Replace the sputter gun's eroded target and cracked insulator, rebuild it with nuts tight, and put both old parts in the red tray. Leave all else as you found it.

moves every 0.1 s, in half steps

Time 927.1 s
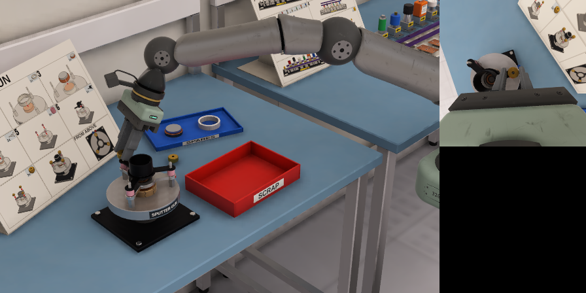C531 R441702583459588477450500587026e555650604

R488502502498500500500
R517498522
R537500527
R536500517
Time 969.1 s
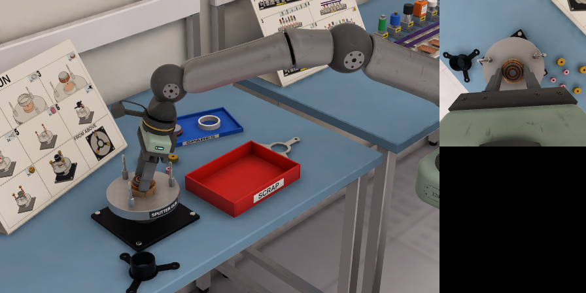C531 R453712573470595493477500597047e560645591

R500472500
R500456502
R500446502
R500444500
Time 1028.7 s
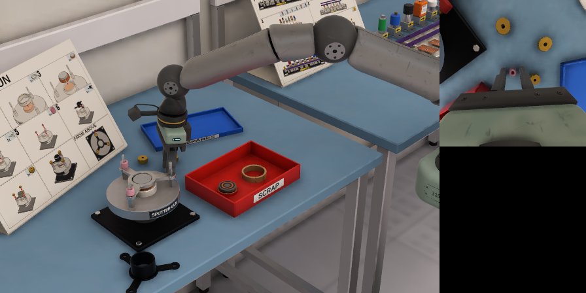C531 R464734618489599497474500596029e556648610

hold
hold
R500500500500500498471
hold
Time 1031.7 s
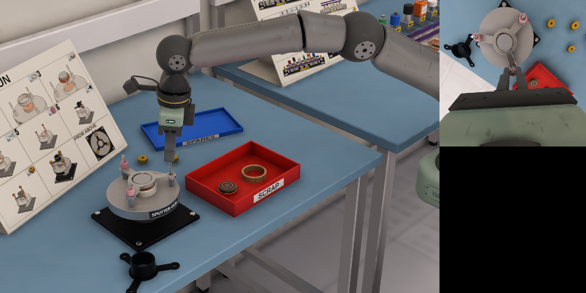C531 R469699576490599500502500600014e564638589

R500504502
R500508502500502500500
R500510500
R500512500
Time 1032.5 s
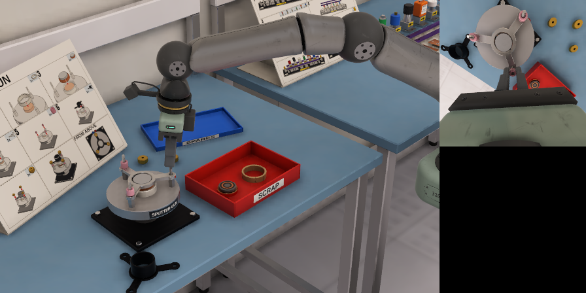C531 R469702577490599500503500600014e564638589

hold
hold
R500508500
R500516500
R500524500
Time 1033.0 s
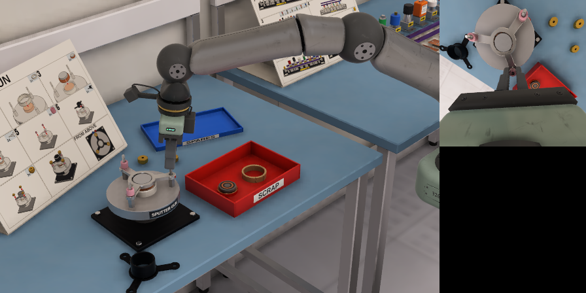C531 R469704577490599500503500600014e564639589

R500526500
R500520500
R500512500
R500506500
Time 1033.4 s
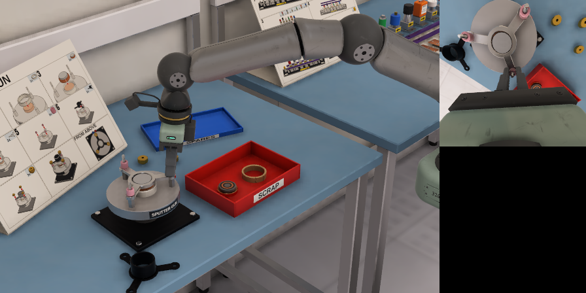C531 R469708577490599500503500600014e564639588

hold
hold
R500502500500500500515
hold
hold
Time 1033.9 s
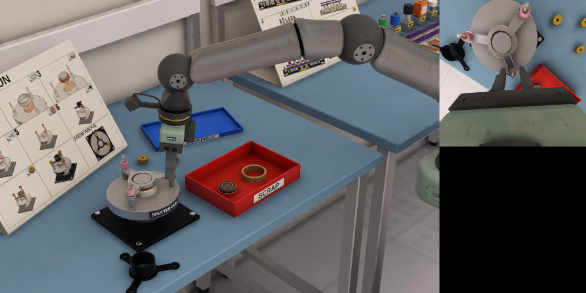C531 R469709577490599500503500600029e564639588

hold
R500492500
R500478500
R500454498500498500500
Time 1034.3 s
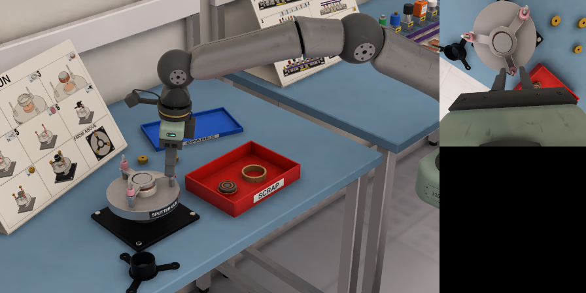C531 R469705576490599500503500600029e564639588

R498428496500498502500
R494420482500496506534
R489434456500494508500
R482464428500492510500
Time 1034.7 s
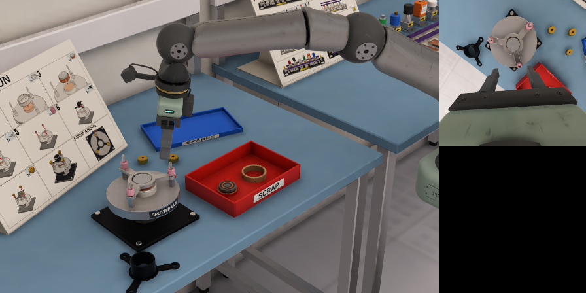C531 R467690570485599500499500600063e565638588

R476494411500490514500
R474518405498490516500
R474536407498488516500
R476550413498486518500
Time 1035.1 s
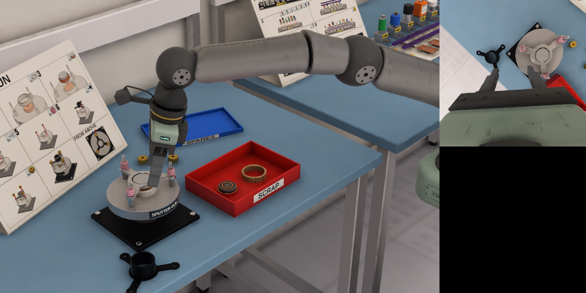C531 R461695549473596498490500600063e563647579

R478560416496488518500
R480568424496488516500
R480578434498488516500
R485580446498490514500
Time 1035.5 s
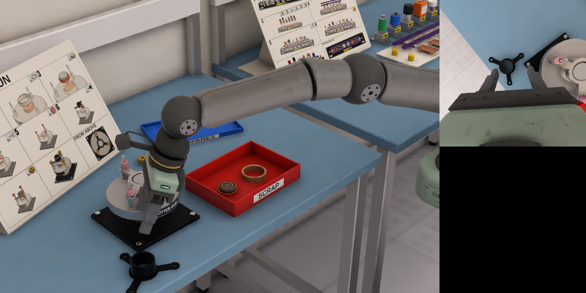C531 R457711533462592493481500598063e563653572

R489576462496492512500
R494564480496496508500
R500544490498498506500
R500524496
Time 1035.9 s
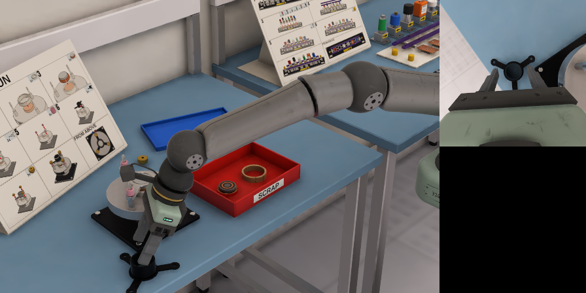C531 R456723529457590490478500598063e564655568

R500508500500498500500
R500502502
hold
hold
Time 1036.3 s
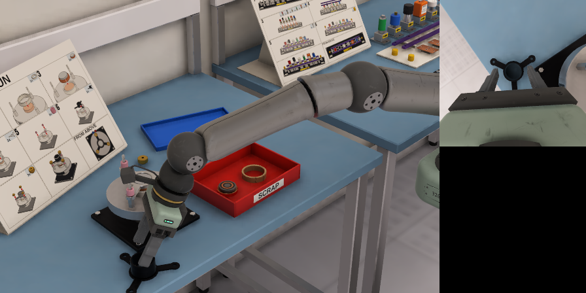C531 R456724529458590490477500597063e564656568

R498510500
R498520500
R500530500
R500530500
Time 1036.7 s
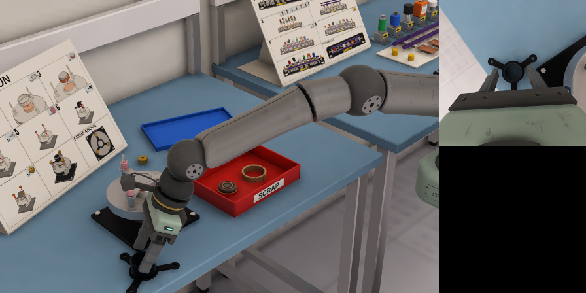C531 R456729529458590490477500597063e563657568

R500524498
R500516500
hold
hold
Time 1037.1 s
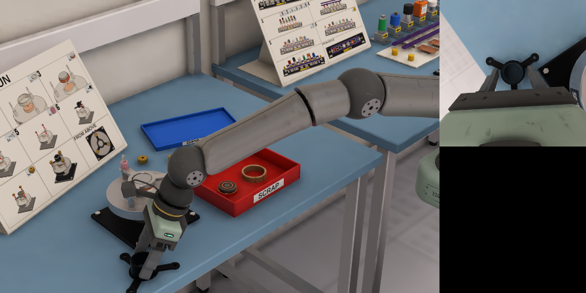C531 R456731529458590490477500597063e563659568

R500500500500500500460
R500500500500500500460
R500500500500500500460
R500500500500500500490
R500500500500500500490
R500500500500500500490
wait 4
R500488500
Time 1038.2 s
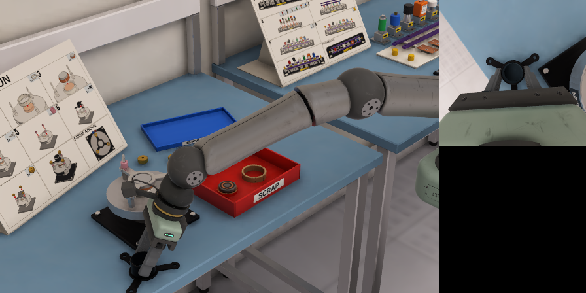C531 R456731529458590490477500597048e563659568

R500470500
R500442502
R500422504
R500408506
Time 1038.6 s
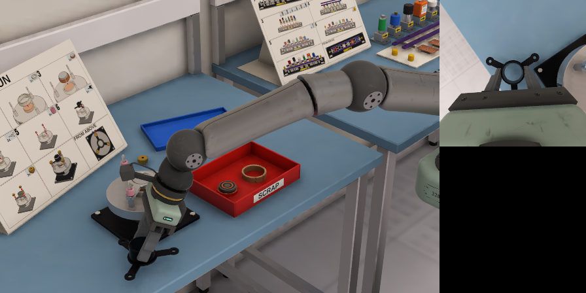C531 R456720529457590490477500597048e564654569

R500404510
R498402518
R497404526
R497410538
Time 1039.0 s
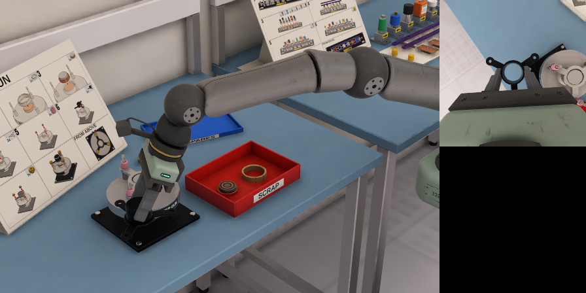C531 R456698533458590490477500597047e564649573

R497416550
R495426564
R494444576
R494468588
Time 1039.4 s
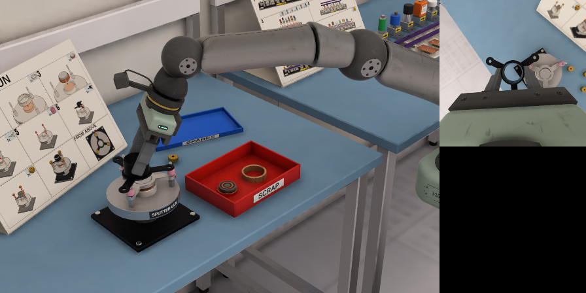C531 R455682547458590490477500597047e565642580

R496490594
R494518592
R494540584
R495552564
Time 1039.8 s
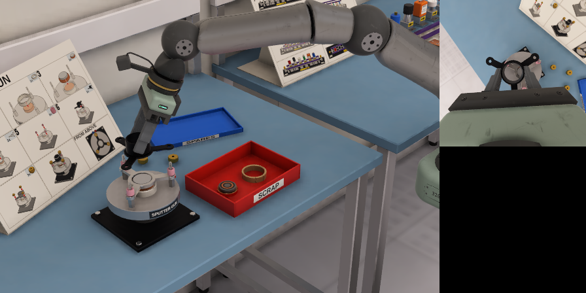C531 R453685567458590490477500597047e567634590

R499554542
R500544520e502498498
R500530508e500502494
R500514500
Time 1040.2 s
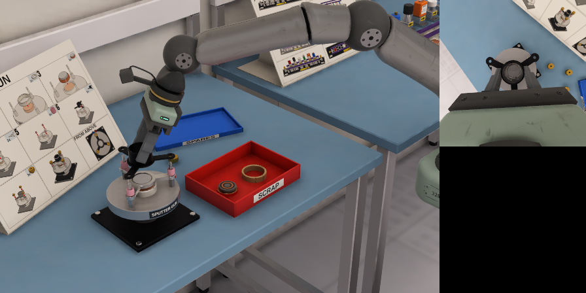C531 R453695573458590490477500597047e567633591

hold
hold
R500504500
R500508500
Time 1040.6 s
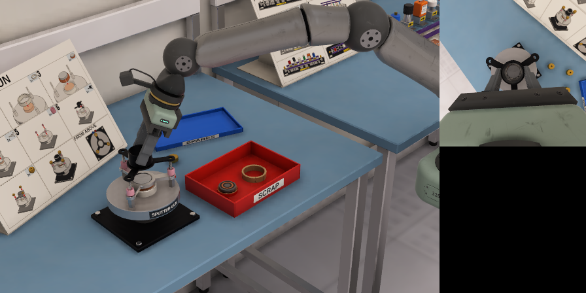C531 R453696573458590490477500597047e567633591

R500510500
R500510500
R500510500
R500508500
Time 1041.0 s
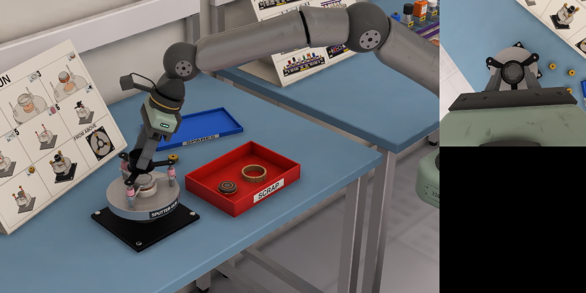C531 R453698573458590490477500597047e567634591

R500504500
hold
hold
R500508500
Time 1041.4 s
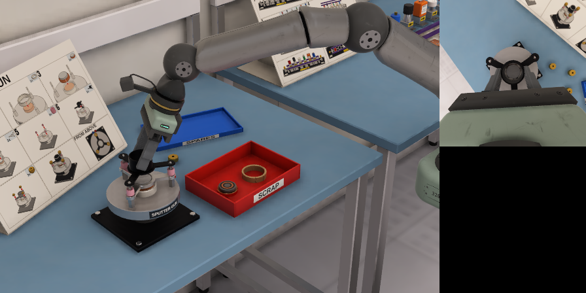C531 R453699573458590490477500597047e567634591

R500516500
R500518500
R502514500
R500508500500496500500
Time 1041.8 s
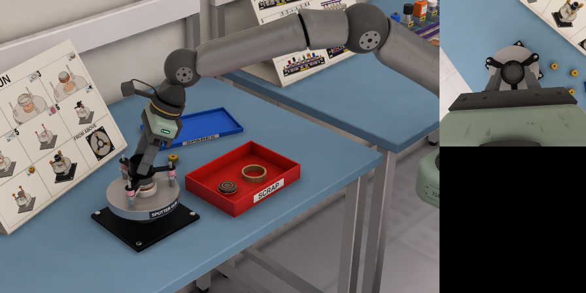C531 R453702573457590490477500597048e567634591

R500506500500492500500
R500506500500492500500
hold
hold
R500506500502504500500
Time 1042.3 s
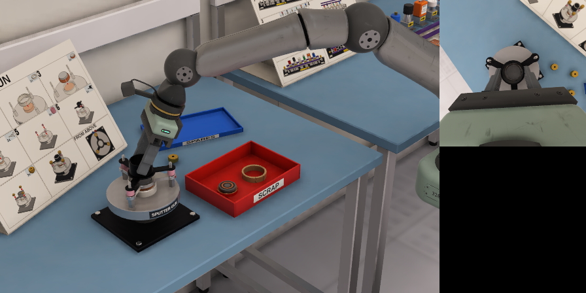C531 R453702573457590489476500597048e567634591

R500506500502510500500
R500506500500504500500
R500506500500496500515
R500506500500494500500
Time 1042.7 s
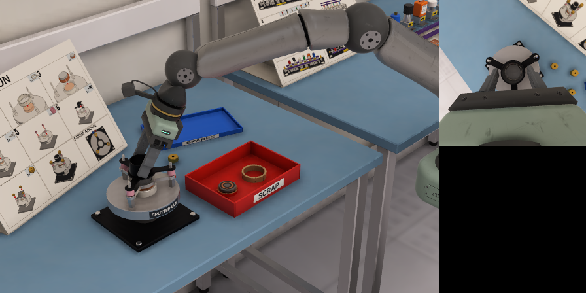C531 R453702573457590490478500597062e567634590

hold
hold
R500498500
R500488502
R500472502
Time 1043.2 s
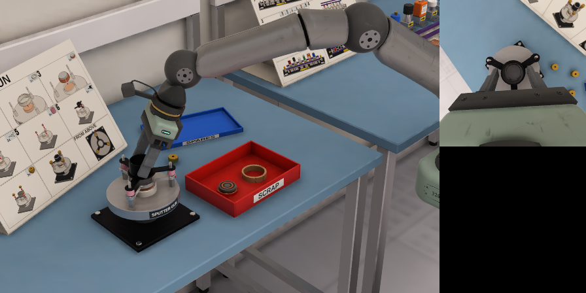C531 R453701573457590489476500597063e567634591

R500452504502498500500
R496440510500496500472
R489444536500490500500
R481460564500486500500
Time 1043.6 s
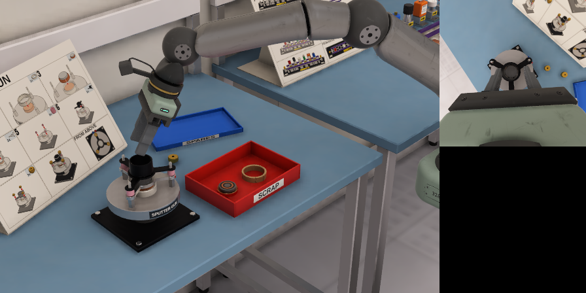C531 R452690576457590488472500596035e567633594

R478488583498482500500
R478514589498476502500
R478538587500474502500
R480556576500474502500
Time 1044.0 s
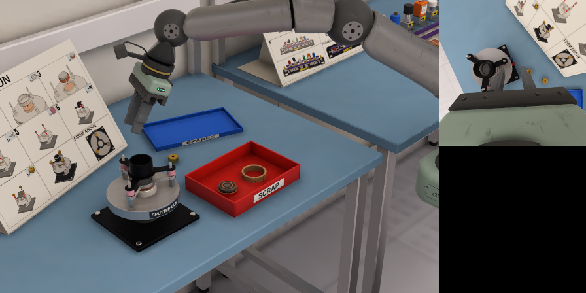C531 R447692595459589481457500590035e562638608

R481572562498474502500
R485584552498474502500
R491592536498474502500
R495594526500478502500
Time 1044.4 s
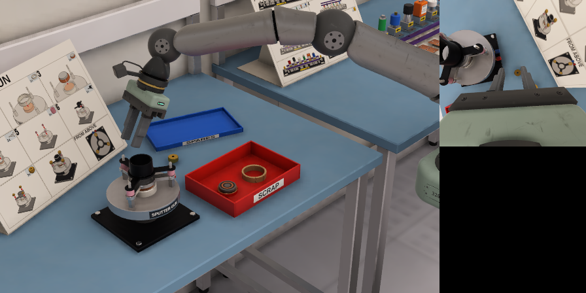C531 R444710607463589472439500579035e556649618

R494584516500482502500
R498572508498486500500
R500552504500492500500
R500532502500496500500
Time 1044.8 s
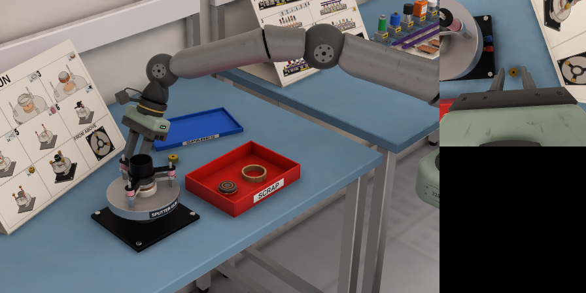C531 R443726609466588468431500572035e552658622

R500512500
R500504500
hold
hold
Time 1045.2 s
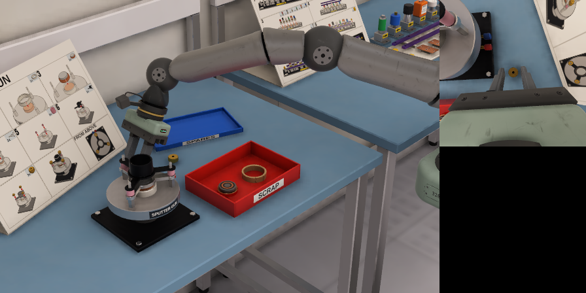C531 R443727609466588467430500572035e552659622

R500510500500498500500
R498518500
R498524500
R500524498
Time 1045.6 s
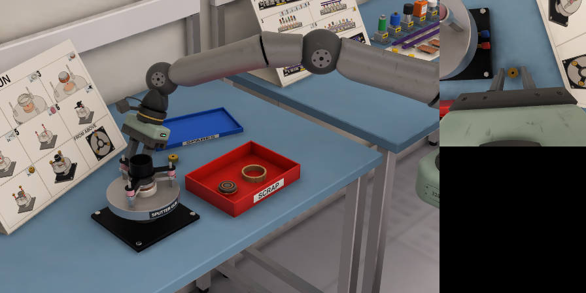C531 R443731609467588467430500571035e551661623

R500520500
R500512500
R500506500
hold
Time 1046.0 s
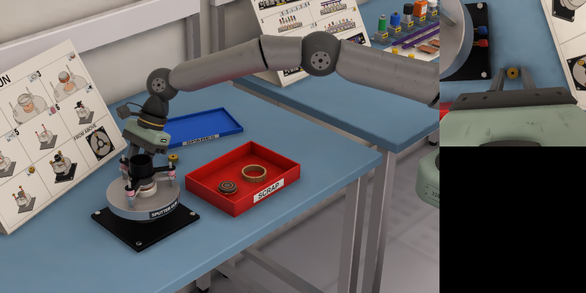C531 R443734609467588467430500571035e551662623

R500500500500500500465
hold
hold
hold
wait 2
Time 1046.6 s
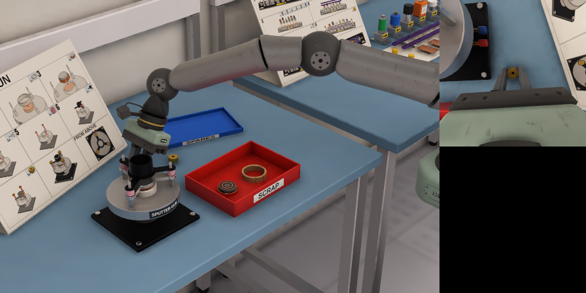C531 R443734609467588467430500571024e551662623

R500488500500502500500
R500472498
R500446496500506500500
R500426494500510500500
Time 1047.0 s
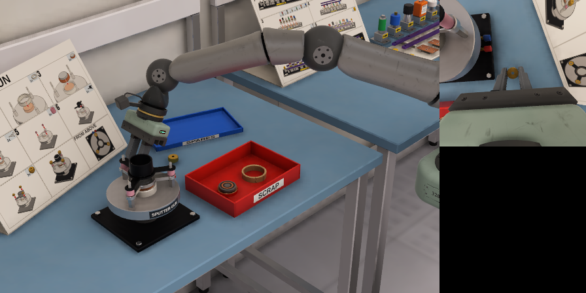C531 R443725609465588468432500574024e552658622

R502412490500512500500
R500408484500512500500
R497408470500514500500
R499414458500516500500
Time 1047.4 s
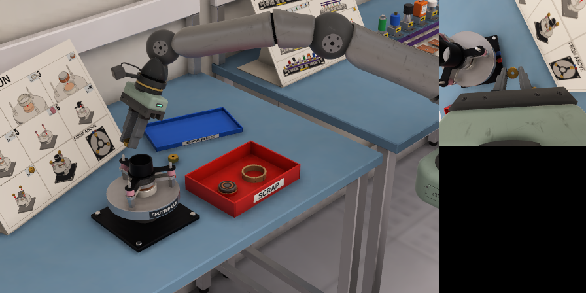C531 R443705604462588472441500580024e555649618

R499428440502516500500
R498446428502514500500
R496474426500510500500
R499496436500508500500
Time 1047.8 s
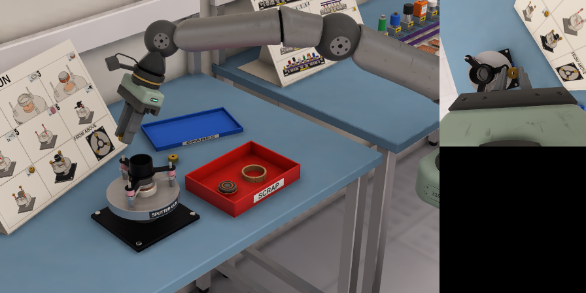C531 R443696589460588476449500586024e557646608

R499512456
R499514478500502500500
R498510494
R500502498
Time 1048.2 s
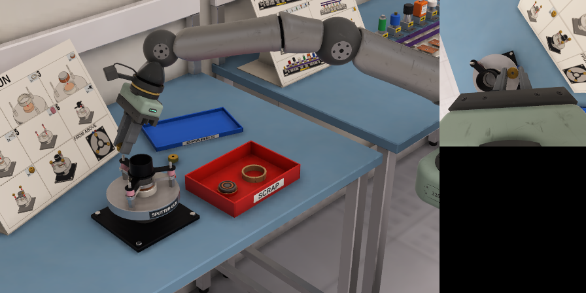C531 R442698584459588477450500587024e557647604

hold
hold
R500506500
R500512500
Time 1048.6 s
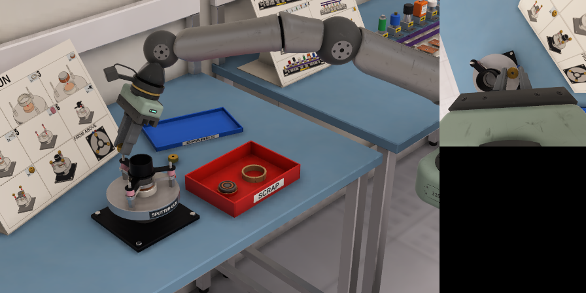C531 R443699584459588477450500587024e557646604

R500516500
R500516500
R500514502
R500514502500504500500
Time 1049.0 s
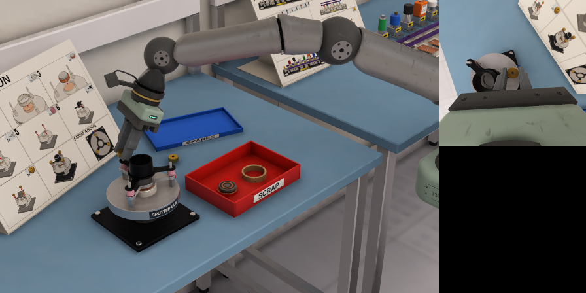C531 R442702584459588477450500587024e557646604

R500508502500518500500
R500506502500530500500
R500506502500536500500
R500504502500536500500
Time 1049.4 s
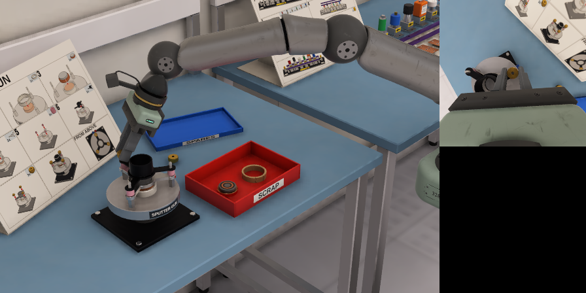C531 R442702584454588486471500596024e559644600

R502504502500524500500
hold
hold
R502504500500500498510
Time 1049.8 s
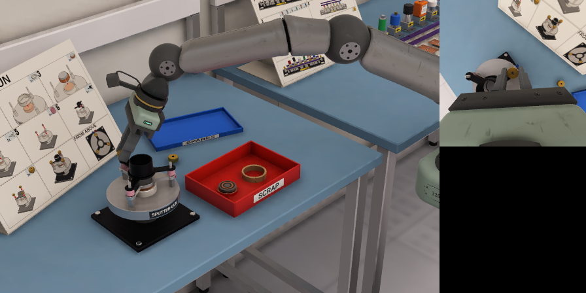C531 R442702584454588490478500597024e560643597

hold
R500502500500498500500
R498496504500484500500
R494496504500468500500
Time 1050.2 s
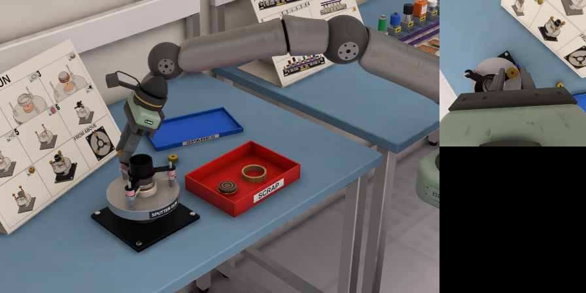C531 R442702584455588487473500596034e559644599

R486498496500462500492
R480500486500464500500
R488502486500478500500
R504502492
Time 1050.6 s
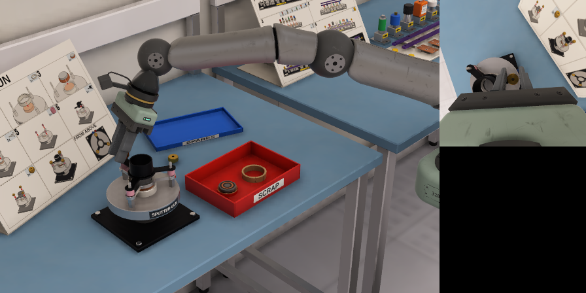C531 R440702582459588477450500587026e554653603

R526500505
R542498519
R533498521
R504498512
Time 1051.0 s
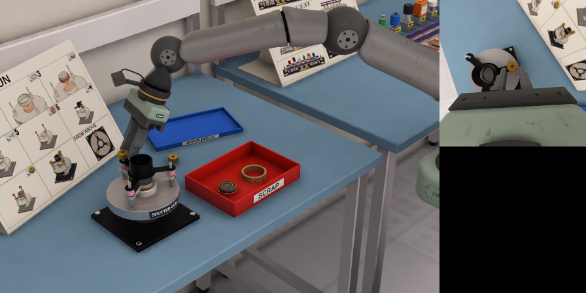C531 R446702586459588477450500587026e559641605

R472500495
R456502481
R470502481
R496502488
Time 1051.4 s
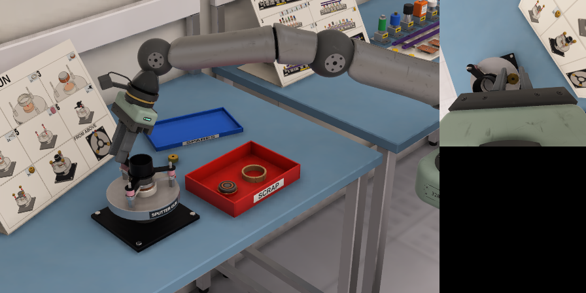C531 R440702582459588476450500587026e554653604

R526500505
R543500521
R533498521
R502498512
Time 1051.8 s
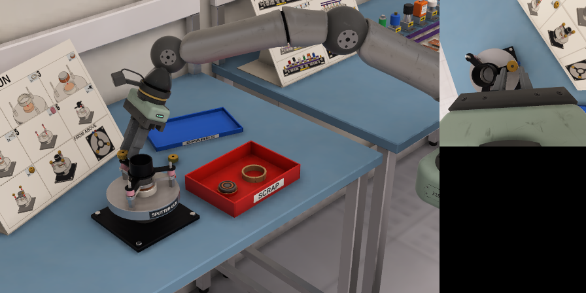C531 R446702586459588477450500587026e559641605

R472502495
R456502481
R470502481
R496502488
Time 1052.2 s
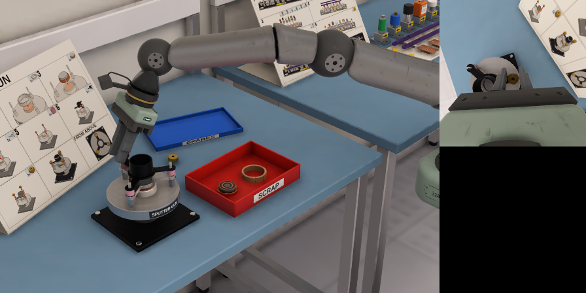C531 R440702582460588476450500587026e554653604

R526500505
R542500519
R533500521
R502500512
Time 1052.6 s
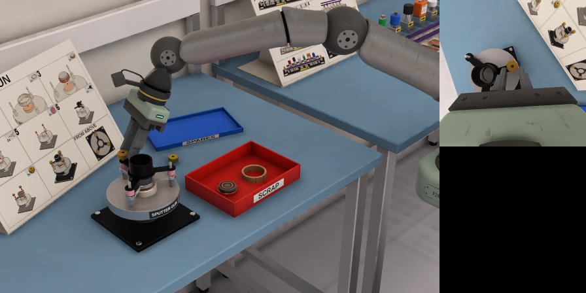C531 R446703586459588477450500587026e559641605

R472500495
R456500481
R470500481
R498500488
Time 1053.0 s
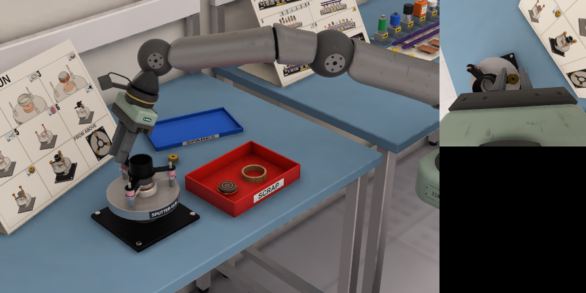C531 R440702582460588476450500587026e554653604

R526500505
R542500519
R533500521
R504500512
